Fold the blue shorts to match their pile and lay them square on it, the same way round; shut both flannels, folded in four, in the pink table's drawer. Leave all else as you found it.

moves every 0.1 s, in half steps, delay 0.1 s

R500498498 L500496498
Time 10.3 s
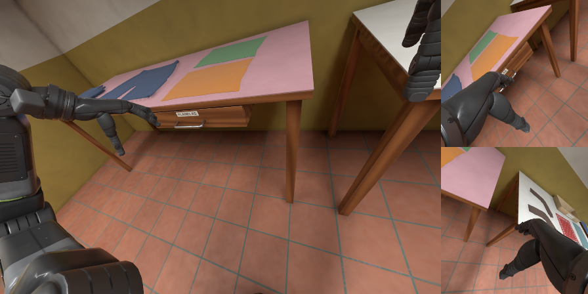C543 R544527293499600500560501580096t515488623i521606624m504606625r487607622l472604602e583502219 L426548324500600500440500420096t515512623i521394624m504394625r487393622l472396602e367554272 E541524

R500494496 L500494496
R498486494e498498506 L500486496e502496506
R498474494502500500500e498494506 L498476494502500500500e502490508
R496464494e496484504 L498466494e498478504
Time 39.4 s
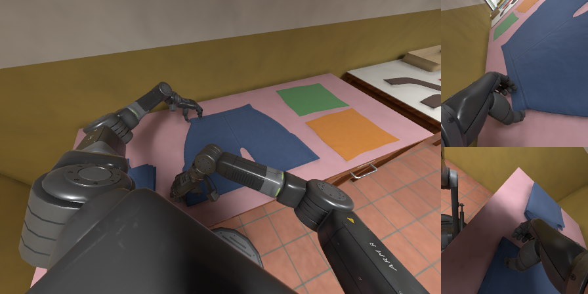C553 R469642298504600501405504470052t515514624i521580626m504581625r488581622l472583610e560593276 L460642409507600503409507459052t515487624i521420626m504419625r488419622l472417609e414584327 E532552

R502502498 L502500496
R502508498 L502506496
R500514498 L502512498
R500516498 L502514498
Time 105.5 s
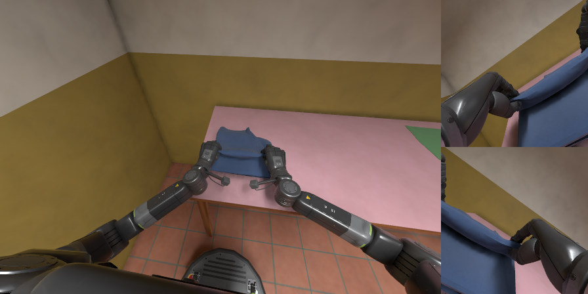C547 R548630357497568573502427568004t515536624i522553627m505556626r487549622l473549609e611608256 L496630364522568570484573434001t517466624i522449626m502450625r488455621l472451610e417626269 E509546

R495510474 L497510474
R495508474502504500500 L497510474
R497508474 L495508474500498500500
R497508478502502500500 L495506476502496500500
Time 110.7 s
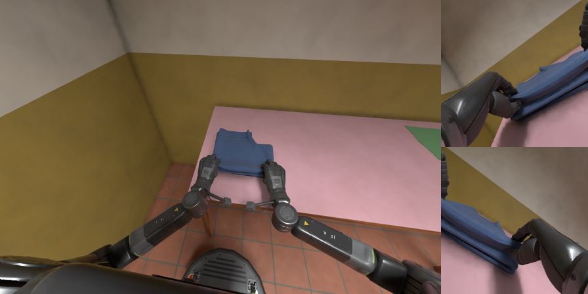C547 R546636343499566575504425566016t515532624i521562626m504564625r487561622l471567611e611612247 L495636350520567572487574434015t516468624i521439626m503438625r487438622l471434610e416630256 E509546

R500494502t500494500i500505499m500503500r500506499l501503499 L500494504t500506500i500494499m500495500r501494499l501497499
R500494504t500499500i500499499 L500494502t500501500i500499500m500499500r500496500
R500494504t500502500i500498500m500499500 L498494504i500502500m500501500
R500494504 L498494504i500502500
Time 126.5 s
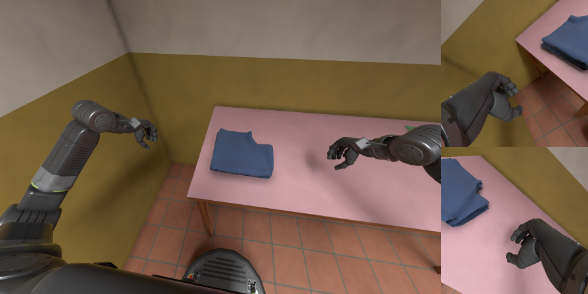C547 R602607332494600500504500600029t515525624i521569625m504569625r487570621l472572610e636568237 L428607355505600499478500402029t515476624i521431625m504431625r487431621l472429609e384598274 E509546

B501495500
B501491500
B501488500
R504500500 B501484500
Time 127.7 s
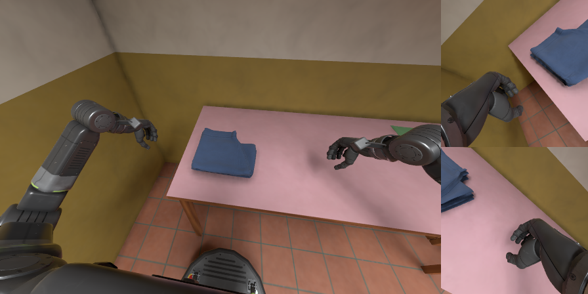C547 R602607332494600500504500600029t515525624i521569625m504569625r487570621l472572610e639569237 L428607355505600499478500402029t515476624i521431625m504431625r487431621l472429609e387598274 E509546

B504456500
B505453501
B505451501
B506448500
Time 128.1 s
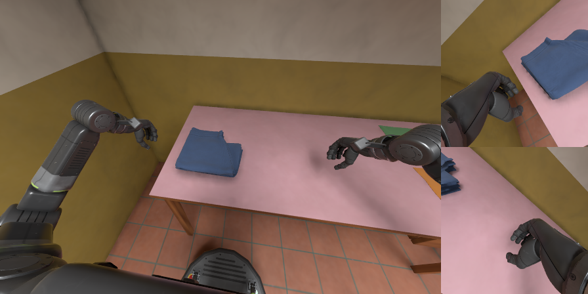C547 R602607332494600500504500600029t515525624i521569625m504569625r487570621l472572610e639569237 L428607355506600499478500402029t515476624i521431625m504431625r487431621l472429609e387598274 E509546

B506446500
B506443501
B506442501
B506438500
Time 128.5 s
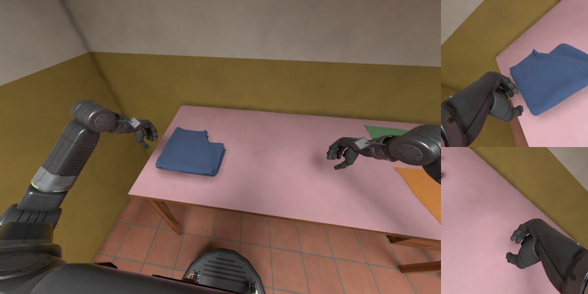C547 R602607332494600500504500600029t515525624i521569625m504569625r487570621l472572610e640569237 L428607355505600499478500402029t515476624i521431625m504431625r487431621l472429609e387598274 E509546

B506437500
B507436501
B507434501
B507433500
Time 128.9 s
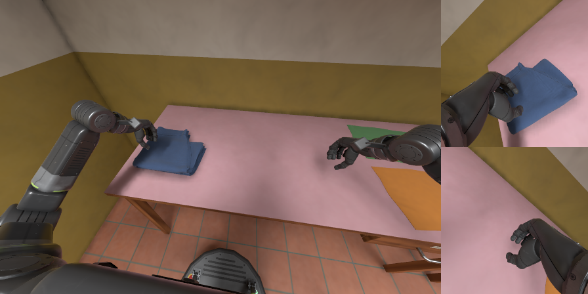C547 R602607332494600500504500600029t515525624i521569625m504569625r487570621l472572610e640569237 L428607355505600499478500402029t515476624i521431625m504431625r487431621l472429609e388598274 E509546

B507432500
B507432501
B507431501
B507430501
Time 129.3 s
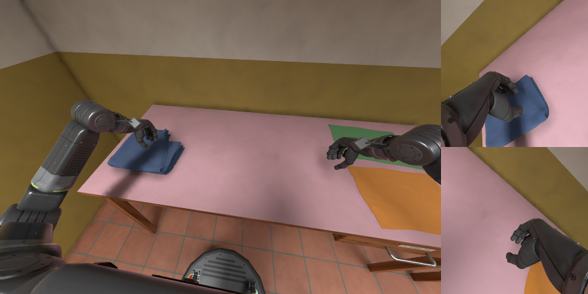C547 R602607332494600500504500600029t515525624i521569625m504569625r487570621l472572610e640569237 L428607355505600499478500402029t515476624i521431625m504431625r487431621l472429609e388598274 E509546

B507430500
B507430500
B508429500
B508430501
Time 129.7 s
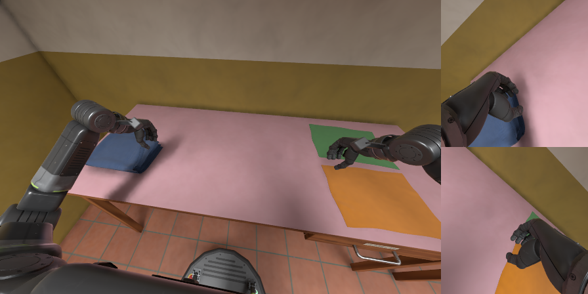C547 R602607332494600500504500600029t515525624i521569625m504569625r487570621l472572610e640569237 L428607355505600499478500402029t515476624i521431625m504431625r487431621l472429609e388598274 E509546

B507431501
B507430501
B507432500
B507431500
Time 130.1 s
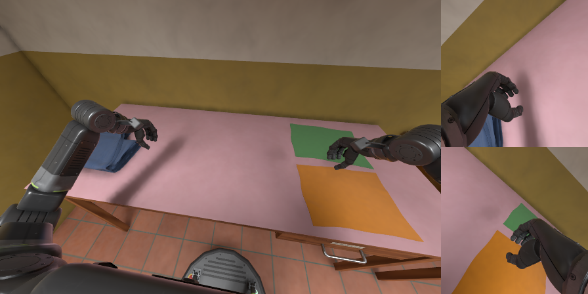C547 R602607332494600500504500600029t515525624i521569625m504569625r487570621l472572610e640569237 L428607355505600499478500402029t515476624i521431625m504431625r487431621l472429609e388598274 E509546

B507432501
B507434501
B507436501
B506438500
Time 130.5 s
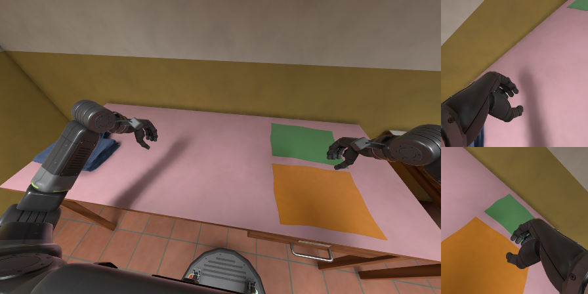C547 R601607332494600500504500600029t515525624i521569625m504569625r487570621l472572610e639569237 L428607355505600499478500402029t515476624i521431625m504431625r487431621l472429609e387598274 E509546

B506439500
B506441500
B506444501
B506445501
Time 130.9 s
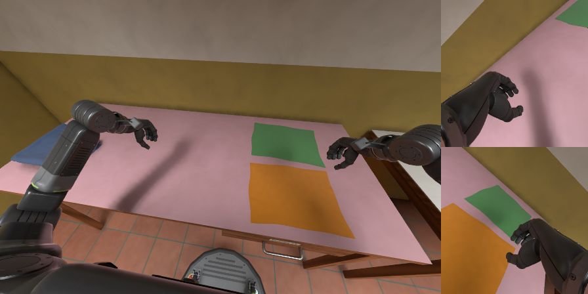C547 R601607332494600500504500600029t515525624i521569625m504569625r487570621l472572610e636569237 L428607355505600499478500402029t515476624i521431625m504431625r487431621l472429609e383598274 E509546

B506446501
B505450500
B504453500
B504456500
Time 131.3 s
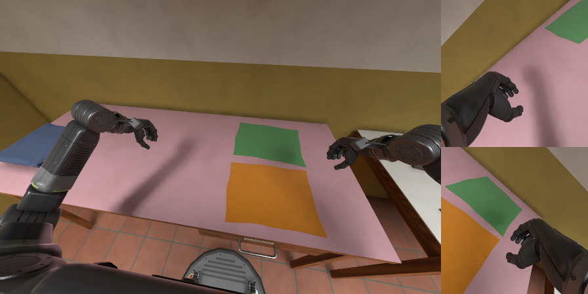C547 R601607332494600500504500600029t515525624i521569625m504569625r487570621l472572610e635569237 L428607355505600499478500402029t515476624i521431625m504431625r487431621l472429609e383598274 E509546

B505458500
B504461500
B504463501
B504467501
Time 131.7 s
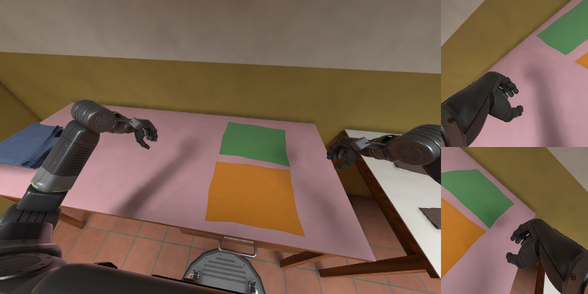C547 R602607332494600500504500600029t515525624i521569625m504569625r487570621l472572610e638569237 L428607355505600499478500402029t515476624i521431625m504431625r487431621l472429609e386598274 E509546

B503470500
B502474500
B502477500
B502481500
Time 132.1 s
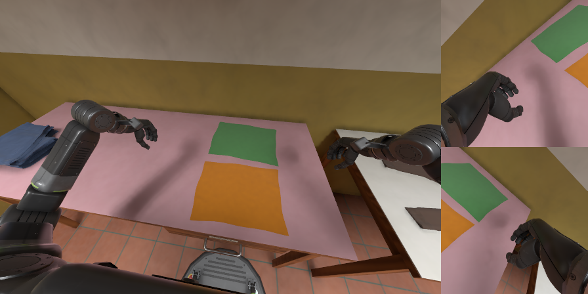C547 R601607332494600500504500600029t515525624i521569625m504569625r487570621l472572610e636569237 L428607355505600499478500402029t515476624i521431625m504431625r487431621l472429609e383598274 E509546

B502484500
B502487500
B501490500
B500494500
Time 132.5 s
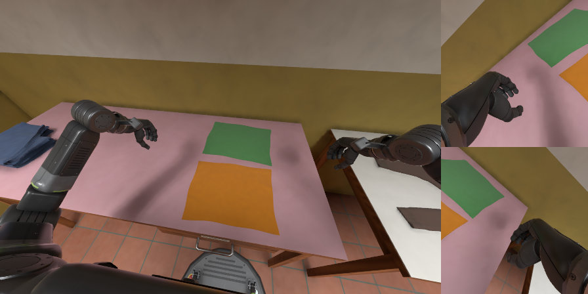C547 R601607332494600500504500600029t515525624i521569625m504569625r487570621l472572610e636569237 L428607355505600499478500402029t515476624i521431625m504431625r487431621l472429609e384598274 E509546

hold
hold
hold
hold
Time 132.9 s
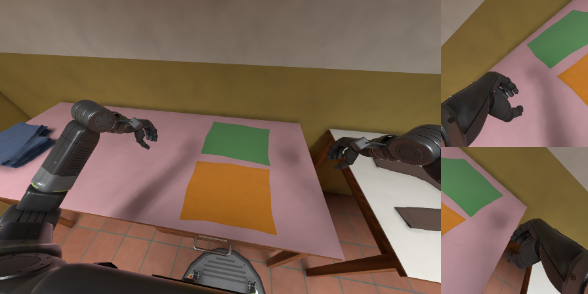C547 R602607332494600500504500600029t515525624i521569625m504569625r487570621l472572610e636569237 L428607355505600499478500402029t515476624i521431625m504431625r487431621l472429609e384598274 E509546

hold
hold
E494504
E479514
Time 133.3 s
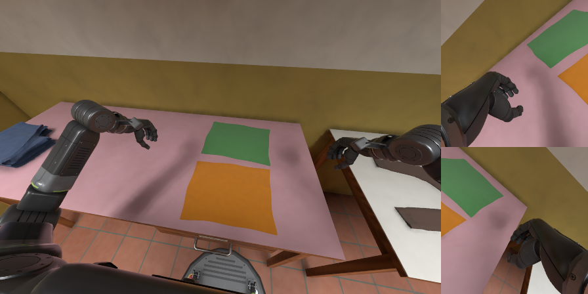C547 R601607332494600500504500600029t515525624i521569625m504569625r487570621l472572610e636569237 L428607355505600499479500402029t515476624i521431625m504431625r487431621l472429609e384598274 E508546

E465524
E465524
hold
hold
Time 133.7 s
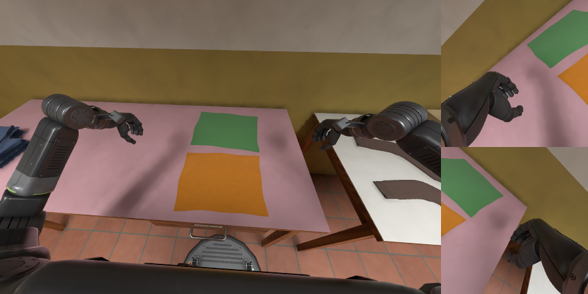C552 R588606345494600499492500600029t515525624i521569625m504569625r487570621l472572610e634567255 L413605346505600500491500400029t515476624i521431625m504431625r487431621l472429609e379596260 E501551

hold
hold
hold
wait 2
R491498511t500494500i500506500m500506500r500506501l500506500 L509498511t500506500i500493500m500494500r500493500l500494500
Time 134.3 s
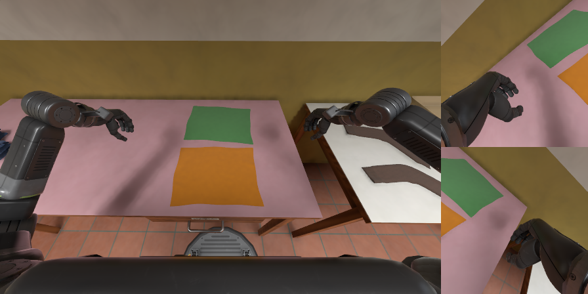C553 R585605347494600499489500599029t515525624i521569625m504569625r487570621l472572610e634567258 L410605344505600500493500400029t515476624i521431625m504431625r487431621l472429609e379596258 E500552

R479500525500502500500t500488500i500512500m500512500r500512501l500512500 L521500525t500511500i500488500m500488500r500488500l501491500
R466502544500504500500t501484500i500516500m500516500r500514500l500516499 L536502544t500516500i500484500m500484500r500487500l500484500
R457506556500504498500t501484500i500516500m500516500r500514500l501512499 L547506558500500502500t500516500i500484500m500484500r500485500l501487500
R445510569500506498500r500511500 L555510569r500489500
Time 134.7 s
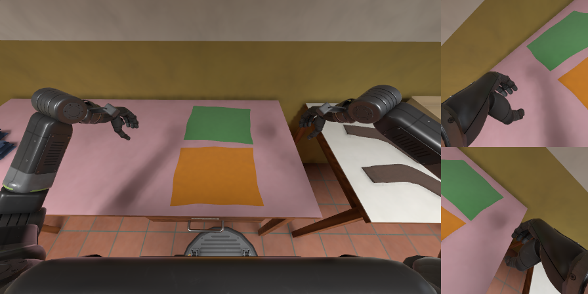C553 R580606353494600499491500600057t515511624i521583625m504583625r487583622l472586609e629572268 L415605350505600499493500400057t515489624i521417625m504417625r487418622l472414610e384597267 E500552

R439514575500506498500t500494500m500505500r500506500 L562514575l500497499
R439518575500506498500l500503499 L564520577l500497499
R441522571502506498500 L562524575502502502500
R443528567502506498500 L559528569
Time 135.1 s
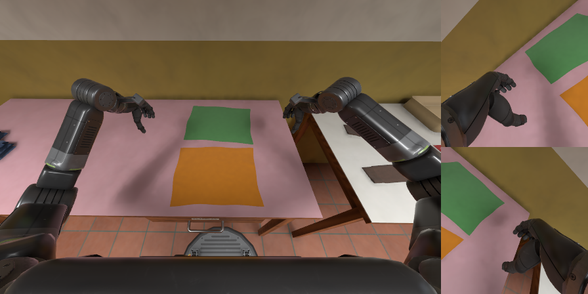C553 R566610369496600499495501600073t515503624i521590625m504591625r487591622l473592608e617580284 L428610368504600499493499400073t515497624i521409625m504409625r487409622l473407608e395598281 E500552

R443530563502506498500 L557530567502500502500
R445534563502506498500 L555536565
R449536560502506498500 L553538566502500502500
R451540556502506498500 L551542562
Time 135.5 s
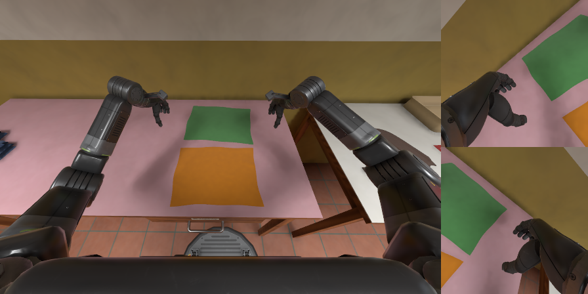C553 R555617381497600499500501600073t515503624i521590625m504591625r487591622l473593608e603584295 L438617382503600499492499400073t515497624i521409625m504409625r487409622l473407608e407598291 E500552

R453538554502506498500 L551542560
R452542552502508498500 L549544558502500502500
R454544552 L547546558
R456550548502506498500e434504535 L545550554502500502500
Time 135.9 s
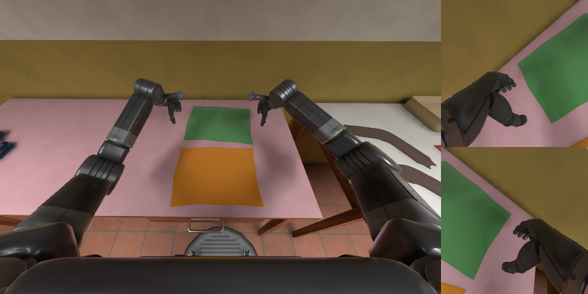C553 R545626392498600500504501600073t515503624i521590625m504591625r487591622l473593608e589586302 L447626395502600499492499400073t515497624i521409625m504409625r487409622l473407608e419595299 E500552

R460552546502506498500 L542554550
R464554538 L536558544502500502500
R469554529500504498500 L530556537
R479546521 L521546525502500502500
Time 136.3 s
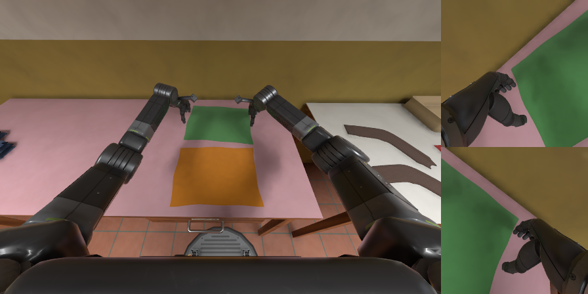C553 R537638400499600499507501600073t515503624i521590625m504591625r487591622l473593608e576587307 L455637405500600499492499400073t515497624i521409625m504409625r487409622l473407608e432591305 E500552

R485532515 L515532515
R492514506 L506516506
L502504500
hold
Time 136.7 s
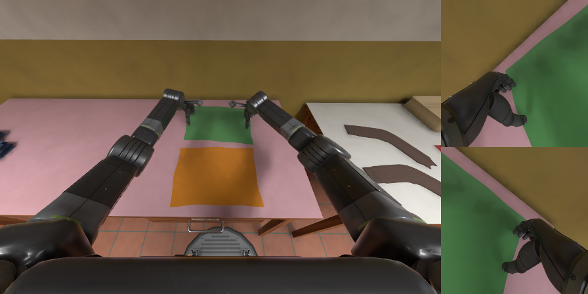C553 R535642402500600500508500600073t515503624i521590625m504591625r487591622l473593608e571588308 L456642408500600500492500400073t515497624i521409625m504409625r487409622l473407608e437589307 E500552

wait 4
L500498496
hold
R500498496
hold
hold
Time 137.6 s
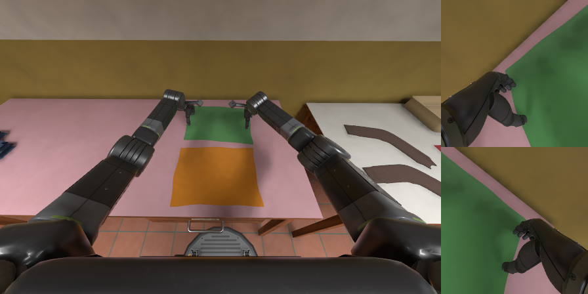C553 R535642402500600500508500600073t515503624i521590625m504591625r487591622l473593608e571588308 L456642408500600500492500400073t515497624i521409625m504409625r487409622l473407608e437589307 E500552

hold
R500500498 L500500496
R500506500 L500506498
R500512500 L500512498
R500514500 L502514500
R500512500 L500512500
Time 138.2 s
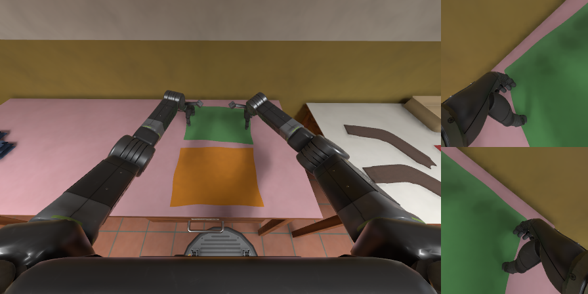C553 R535644402500600500508500600073t515503624i521590625m504591625r487591622l473593608e570588308 L457644408500600500492500400073t515497624i521409625m504409625r487409622l473407608e438589307 E500552

R500508498 L500508498
R500506498 L500506496
R500506498
R500506498
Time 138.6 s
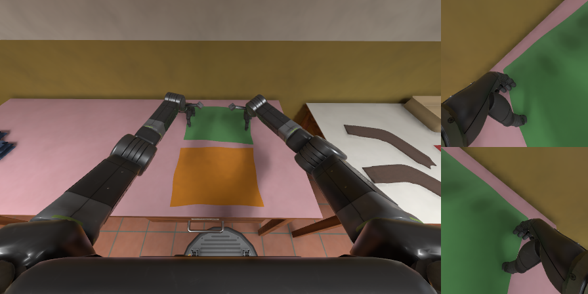C553 R535646403500600500508500600073t515503624i521590625m504591625r487591622l473593608e569589308 L457646409500600501492501400072t515497624i521409625m504410625r487409622l473407608e439588308 E500552

Rm500500501
L500506496m500499501
hold
Rt500501500
hold
Lm500498500
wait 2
Rt500505500i500494500m500495501r500496500l500492501 Lt500495500i500506500m500505500r500505500l500504501
hold
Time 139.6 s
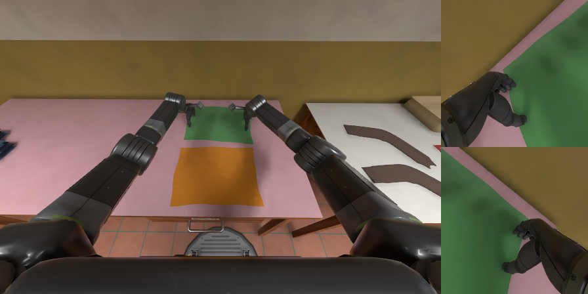C553 R535646403500600501508499600069t515504624i521587625m504589625r487589622l473587609e569589308 L457646409500600501492500400069t515496624i521412625m504411625r487412622l473410609e439588308 E500552

Rt500505500i500494500m500495500r500495500l500493501 Lt500494500i500506500r500505500l500505501
Rt500505500i500494500m500495500r500495500l500495500 Lt500494500i500506500m500505500r500505500l500506500
Rt500505500i500495500m500495500r500495500l500495500 Lt500494500i500506500m500505500r500505500
Rt500505500i500495500m500495500r500495500l500496500 Lt500494500i500505500r500505500l500504500
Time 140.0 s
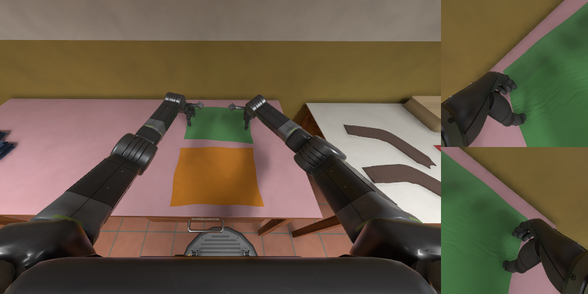C553 R535646403500600500508500600060t515508624i521580625m504584625r487583622l473580609e569589308 L457646409500600500492500400059t515492624i521419625m504417625r487418622l473417609e439588308 E500552

Rt500505500i500495500m500495500r500495500l500495500 Lt500494500i500505500m500504500r500505500l500505500
Rt500506500i500495500m500495500r500495500l500495500 Li500505500m500504500r500505500l500505500
Ri500495500m500496500r500495500l500496500 Lt501495500i500505500m500504500r500505500l500505500
Rt500505500i500495500m500496500r500495500l500495500 Lt501495500i500505500m500504501r500505500l500505500
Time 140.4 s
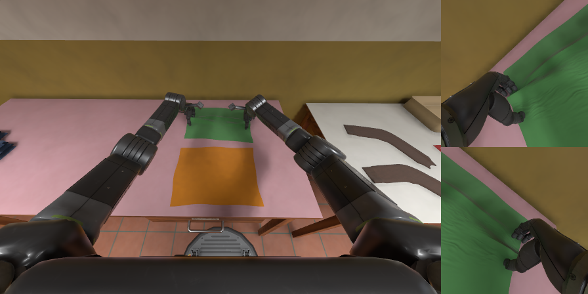C553 R535646403500600500508500600051t515512624i521576625m504580625r487577622l473575609e569589308 L457646409500600500492500400051t515488624i521423625m504421625r487423622l473422609e439588308 E500552

Rt500505500i500496500m500496500r500494500l500495500 Lt500495500i500505500m500504501r500505500l500505500
Rt500505500i500496500m500496500r500494500l500495500 Lt500495500i500504500m500504500r500505500l500505500
Rt500505500i500496500m500496501r500494500l500495500 Lt500495500i500504500m500505500r500505500l500505500
Rt501505500i500496500m500496501r500494500l500495500 L498506496t500495500i500504500m500504500r500505500l500505500
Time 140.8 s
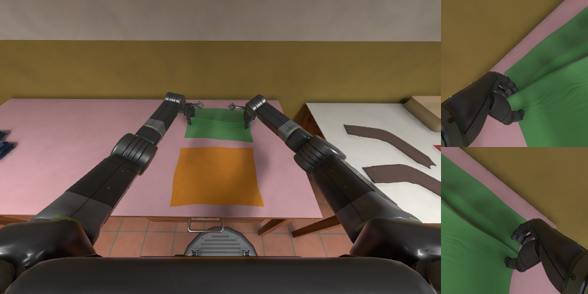C553 R535646403500600500508500600043t514515624i521571625m504575625r487570622l473569609e569589308 L457646409500600500492500400042t515484624i521428625m504426625r487430622l473429609e439588308 E500552

Rt501505500i500496500m500496500r500494500l500495500 Lt500495500i500504500m500504500r500505500l500505500
Rt500505500i500496500m500495500r500494500l500495500 Lt500495500i500504500m500504500r500505500l500505500
Rt500505500i500496500m500496500r500494500l500495500 Lt500495500i500504500m500504500r500505500l500505500
Rt500506500i500496500m500496500r500494500l500495500 Lt500495500i500504500m500504500r500505500l500505500
